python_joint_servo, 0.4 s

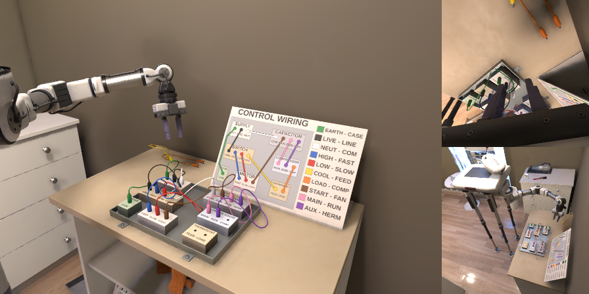R joints -44 84 81 88 -101 -94 -108, 775 -52 166, -14 -27 -95, 89 -46 0, 36. Torso joints 676. Base. Camera -19 -752 560, 78 49 -39, 53 -85 1
arm.servo_j([-0.770, 1.471, 1.409, 1.537, -1.757, -1.641, -1.881])
arm.gripper.move(0.036)
torso.move(0.676)
base.move(0.000, 0.000, 0.000)

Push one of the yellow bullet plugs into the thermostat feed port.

arm.servo_j([-0.804, 1.300, 1.369, 1.176, -1.811, -1.560, -1.726])
